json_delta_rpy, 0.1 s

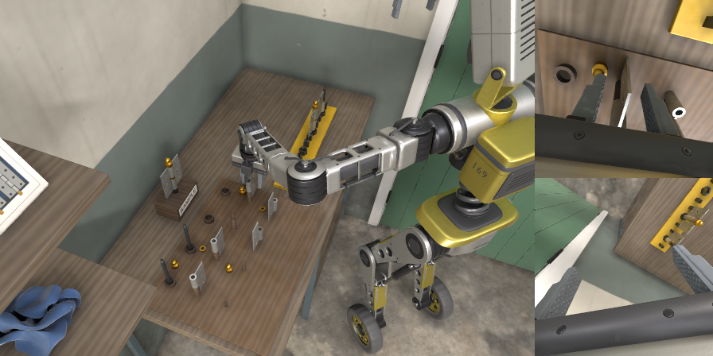R 404 -5 477, 0 0 -100, 0 100 0, 110. L 307 543 75, 0 0 -100, -72 -70 0, 44. Base. Camera -488 846 1082, 59 -26 -76, -40 -92 0

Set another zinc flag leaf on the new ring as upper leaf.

{"left": {"position": {"x": -0.4, "y": 0.0, "z": -0.4}, "rotation": {"roll": 0.2, "pitch": -0.1, "yaw": 0.2}, "grip": 0.03}}
